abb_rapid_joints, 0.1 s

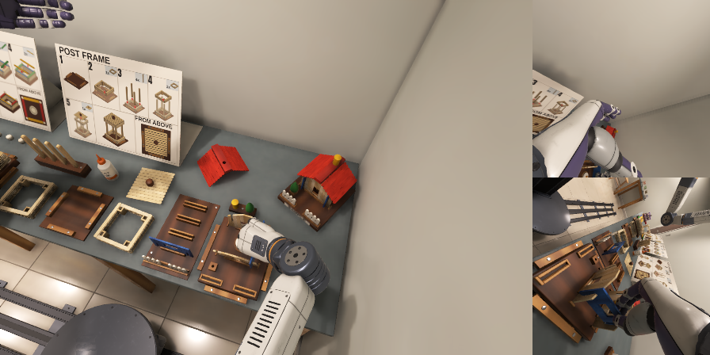R joints 29 59 -33 74 114 -69 -129, 551 -386 104, 53 19 -83, -29 96 3, 1, tips 15 39 125, 23 55 125, 7 55 126, -10 40 63, -21 39 57. L joints 51 25 -20 123 52 -71 119, 547 37 542, 18 -98 1, -93 -17 33, 96, tips 15 12 123, 21 -106 124, 4 -106 125, -13 -107 122, -28 -104 102. Torso joints 771. Base. Camera 328 -521 766, 49 26 -83, 51 -86 3
T_ROB_R: MoveAbsJ [28.6,59.3,-32.5,74.4,114.1,-69.3,-128.9], vmax, fine, tool0;
T_ROB_R: g_MoveTo 1.0;
T_ROB_R: Set_thumb [14.6,38.9,124.8];
T_ROB_R: Set_index [23.2,55.3,125.3];
T_ROB_R: Set_middle [6.6,54.5,125.8];
T_ROB_R: Set_ring [-9.8,40.1,63.2];
T_ROB_R: Set_little [-21.4,39.3,57.2];
T_ROB_L: MoveAbsJ [51.4,25.1,-20.1,122.9,52.1,-71.3,119.0], vmax, fine, tool0;
T_ROB_L: g_MoveTo 96.0;
T_ROB_L: Set_thumb [15.0,12.0,123.1];
T_ROB_L: Set_index [21.1,-105.6,124.2];
T_ROB_L: Set_middle [4.0,-106.2,125.3];
T_ROB_L: Set_ring [-12.6,-106.9,121.5];
T_ROB_L: Set_little [-28.1,-104.4,102.2];
Set_torso [771.0];
Set_base [0.0,0.0,0.0];

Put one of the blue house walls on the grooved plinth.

T_ROB_R: MoveAbsJ [28.6,59.1,-32.5,74.1,114.1,-69.3,-129.2], vmax, fine, tool0;
T_ROB_R: g_MoveTo 0.0;
T_ROB_R: Set_thumb [14.3,43.1,123.6];
T_ROB_R: Set_index [23.5,53.9,125.1];
T_ROB_R: Set_middle [6.4,52.7,124.5];
T_ROB_R: Set_ring [-9.9,40.2,63.0];
T_ROB_R: Set_little [-21.1,39.3,57.7];
Set_base [0.0,-0.2,0.0];
